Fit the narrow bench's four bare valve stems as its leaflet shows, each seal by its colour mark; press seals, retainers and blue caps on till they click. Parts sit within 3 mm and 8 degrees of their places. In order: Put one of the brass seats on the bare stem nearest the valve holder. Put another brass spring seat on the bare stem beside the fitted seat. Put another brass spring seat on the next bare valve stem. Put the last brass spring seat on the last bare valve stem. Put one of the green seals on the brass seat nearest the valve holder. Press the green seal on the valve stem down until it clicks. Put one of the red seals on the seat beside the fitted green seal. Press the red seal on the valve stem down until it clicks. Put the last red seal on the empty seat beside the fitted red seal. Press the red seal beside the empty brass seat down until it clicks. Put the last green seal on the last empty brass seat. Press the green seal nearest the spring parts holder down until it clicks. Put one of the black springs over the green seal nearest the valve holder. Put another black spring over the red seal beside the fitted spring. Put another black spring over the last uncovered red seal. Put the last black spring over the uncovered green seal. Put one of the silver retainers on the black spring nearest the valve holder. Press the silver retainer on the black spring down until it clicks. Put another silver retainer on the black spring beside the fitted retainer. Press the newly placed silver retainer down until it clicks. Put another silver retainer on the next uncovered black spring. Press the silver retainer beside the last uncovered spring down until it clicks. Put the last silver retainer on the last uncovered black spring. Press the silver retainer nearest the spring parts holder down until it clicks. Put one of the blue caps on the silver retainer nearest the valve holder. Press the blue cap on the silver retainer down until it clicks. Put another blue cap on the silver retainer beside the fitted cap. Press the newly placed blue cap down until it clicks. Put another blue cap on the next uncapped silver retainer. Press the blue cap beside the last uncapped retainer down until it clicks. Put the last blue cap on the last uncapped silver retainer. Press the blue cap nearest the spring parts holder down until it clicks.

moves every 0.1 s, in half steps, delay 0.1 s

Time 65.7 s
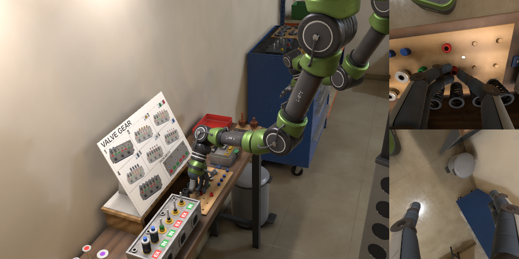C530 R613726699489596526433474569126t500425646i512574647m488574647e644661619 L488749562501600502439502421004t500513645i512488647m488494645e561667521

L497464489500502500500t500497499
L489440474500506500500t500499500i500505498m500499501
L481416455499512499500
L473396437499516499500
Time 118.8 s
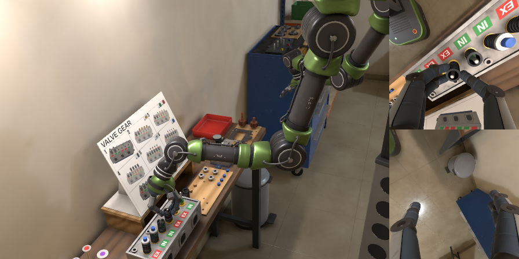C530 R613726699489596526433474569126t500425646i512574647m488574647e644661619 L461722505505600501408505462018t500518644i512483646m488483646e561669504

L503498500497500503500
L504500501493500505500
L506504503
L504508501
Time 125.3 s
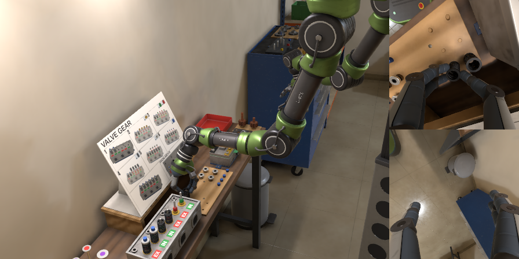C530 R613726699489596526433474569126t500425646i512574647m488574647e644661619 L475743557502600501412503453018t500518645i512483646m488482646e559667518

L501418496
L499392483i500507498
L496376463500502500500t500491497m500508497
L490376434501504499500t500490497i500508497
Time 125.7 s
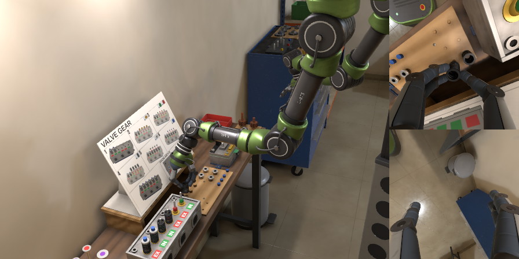C530 R613726699489596526433474569126t500425646i512574647m488574647e644661619 L474733557502600501412502453018t500518645i512483646m488482646e561668517

L484388409501508499500t500489497i500509497m500509497
L480408383500508497500t500489496i500510497m500510497
L478424371500510497500
L476436364500510497500
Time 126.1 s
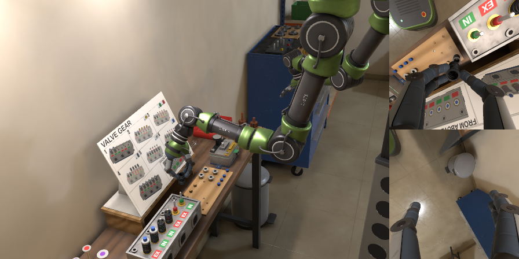C530 R613727699489596526433474569126t500425646i512574647m488574647e644661619 L472715545503600501410503456018t500518645i512483646m488483646e563669513

L478448365500510497500
L480468378499508499500
L483490397499508499500
L489512430
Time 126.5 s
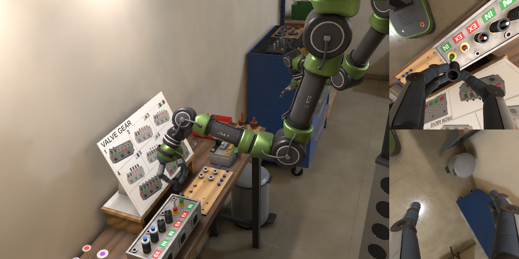C530 R613726699489596526433473569126t500425646i512574647m488574647e644661619 L468706525504600502408505460018t500518645i512483647m488482646e563669508

L494522459
L498520482
hold
hold
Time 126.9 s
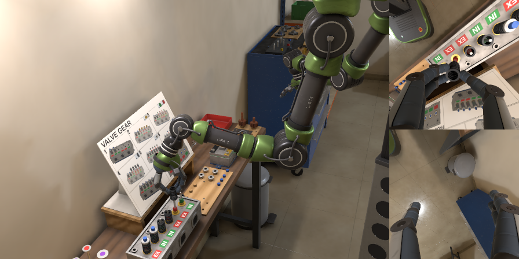C530 R613726699489596526433474569126t500425646i512574647m488574647e644661619 L467709516505600501407505462018t500518645i512483647m488482646e564669506

hold
hold
L500506497
L501516496501500499500
L501532496
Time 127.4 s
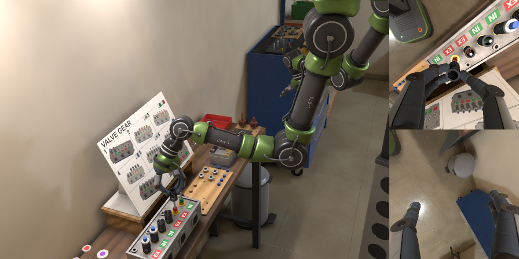C530 R613726699489596526433474569126t500425646i512574647m488574647e644661619 L467709516505600501407505462018t500518645i512483647m488482646e564669506

L500548497
L501560499
L501564499501500501500
L503554497
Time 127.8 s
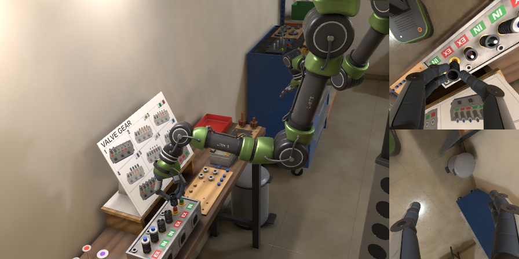C530 R613726699489596526433474569126t500425646i512574647m488574647e644661619 L466716515506600501408506462018t500518645i512483647m488482646e564670506

L503542497
hold
L503512500
hold
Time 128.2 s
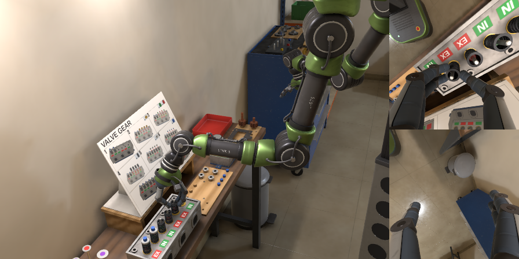C530 R613726699489596526433473569126t500425646i512574647m488574647e644661619 L466723515505600502407506462018t500518645i512483647m488482646e565670506

hold
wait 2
Lt500495498i500505498m500505498
Lt500501500i500501500m500501500
Lt500501500i500498500m500498500
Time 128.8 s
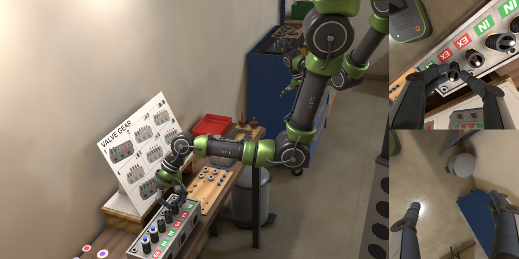C530 R613726699489596526433474569126t500425646i512574647m488574647e644661619 L467724515505600502407506462018t500518645i512483647m488482646e565670506

Lt500502500i500497500m500497500
hold
hold
L501494499i500498500m500499500
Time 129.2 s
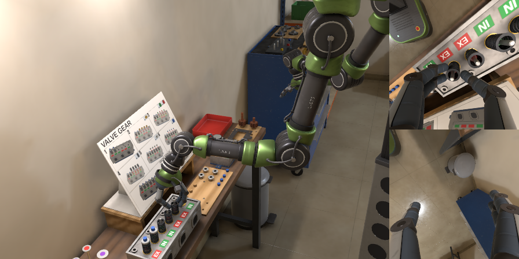C530 R613726699489596526433474569126t500425646i512574647m488574647e644661619 L467724515505600502407506462024t500521645i512481647m488480646e565670506

L501484499t500501500
L502468507
L504448520500498500500
L506444546500496500500t500501501
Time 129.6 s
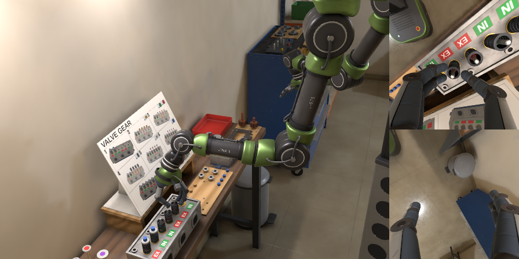C530 R613726699489596526433474569126t500425646i512574647m488574647e644661619 L467721516505600502407506462025t500522645i512479647m488479646e565670506

L510458580499492501500
L514484608499490501500
L516510627499488504500
L515538625499488504500
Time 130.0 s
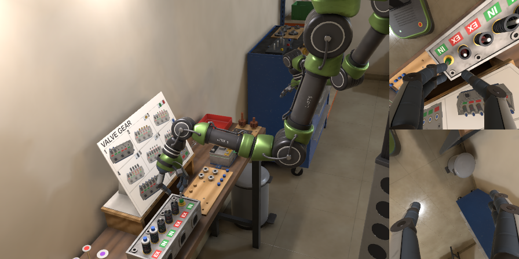C530 R613726699489596526433474569126t500425646i512574647m488574647e644661619 L468716528504600501409505459026t500522646i512479647m488479646e564669508

L515566614499490504500
L513586589500492503500
L510594560
L507586534
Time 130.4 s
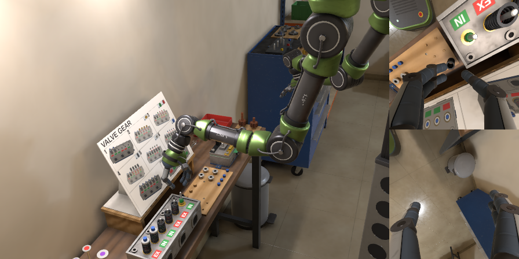C530 R613727699489596526433474569126t500425646i512574647m488574647e644661619 L470726545502600500411502454027t500522646i512479647m488479646e562668513

L505568515
L502544504
hold
L501510499
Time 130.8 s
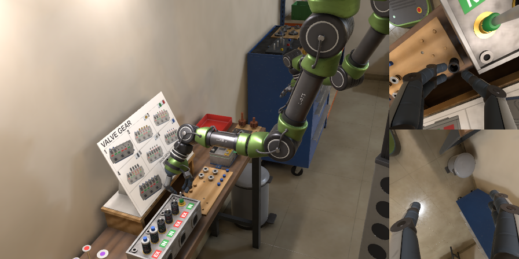C530 R613726699489596526433473569126t500425646i512574647m488574647e644661619 L470736548502600501412502453027t500522646i512479647m488479646e560668515

hold
hold
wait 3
L501504499
L501510499
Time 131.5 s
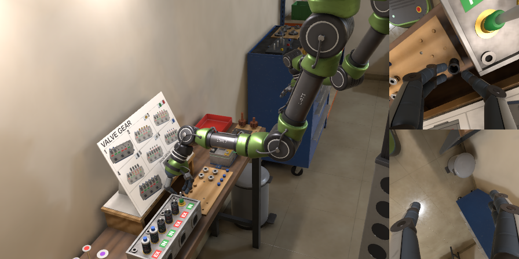C530 R613726699489596526433474569126t500425646i512574647m488574647e644661619 L470737548502600501412502453027t500522646i512479647m488479646e560668515

L503522497
L503530497
L501530499
L501524499
